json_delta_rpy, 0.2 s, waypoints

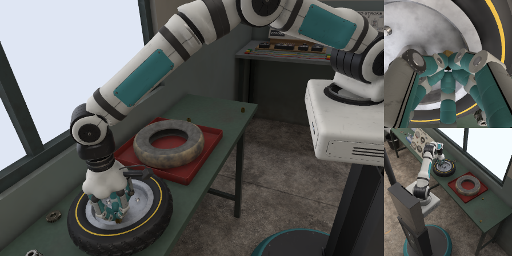R 624 366 104, 0 0 -100, 65 76 0, 9, tips 0 -12 147, 12 -4 147, 7 11 147, -7 10 146, -12 -4 146. Base. Camera 289 758 611, 26 -82 -51, -96 -26 -6

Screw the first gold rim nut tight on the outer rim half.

{"arm": {"position": {"x": -0.5, "y": -0.2, "z": 0.6}, "rotation": {"roll": 0.0, "pitch": 0.1, "yaw": 27.0}, "grip": 0.05, "thumb": {"thumb_x": 0.0, "thumb_y": 0.8, "thumb_z": -0.3}, "index": {"index_x": -1.2, "index_y": 1.0, "index_z": -0.7}, "middle": {"middle_x": -0.8, "middle_y": -0.7, "middle_z": -0.4}, "ring": {"ring_x": 0.7, "ring_y": -0.6, "ring_z": -0.5}, "little": {"little_x": 0.5, "little_y": 0.3, "little_z": -0.5}}}
